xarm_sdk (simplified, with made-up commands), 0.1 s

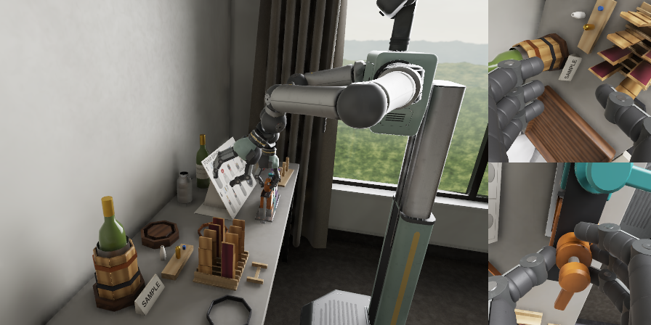R 490 -19 938, 0 0 -100, -95 -31 0, 28, tips 0 -20 144, 23 13 144, 0 25 147, -23 16 145. L 565 381 1132, 59 18 -79, -73 -30 -61, 48, tips 0 34 145, 23 -32 147, 0 -32 147, -23 -32 147. Base. Camera 299 1258 1533, 21 -91 -36, -97 -24 3
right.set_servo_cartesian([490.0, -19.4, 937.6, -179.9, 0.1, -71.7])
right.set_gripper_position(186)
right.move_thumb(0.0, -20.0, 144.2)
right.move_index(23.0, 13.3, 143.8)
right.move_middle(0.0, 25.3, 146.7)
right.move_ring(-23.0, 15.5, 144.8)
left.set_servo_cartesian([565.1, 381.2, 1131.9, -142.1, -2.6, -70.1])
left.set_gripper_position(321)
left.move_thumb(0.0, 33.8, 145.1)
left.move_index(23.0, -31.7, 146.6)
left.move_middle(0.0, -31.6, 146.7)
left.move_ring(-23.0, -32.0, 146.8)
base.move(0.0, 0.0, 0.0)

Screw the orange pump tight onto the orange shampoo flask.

right.set_servo_cartesian([488.8, -21.8, 936.8, -179.9, 0.1, -99.2])
right.set_gripper_position(85)
right.move_thumb(0.0, -6.8, 139.5)
right.move_index(23.0, 13.6, 143.6)
right.move_middle(0.0, 8.6, 141.9)
right.move_ring(-23.0, 11.9, 143.8)
left.set_servo_cartesian([564.9, 381.5, 1131.5, -142.1, -2.6, -70.0])
left.move_thumb(0.0, 33.9, 145.1)
left.move_middle(0.0, -31.7, 146.7)
left.move_ring(-23.0, -32.2, 146.8)
base.move(-0.1, 0.0, 0.0)
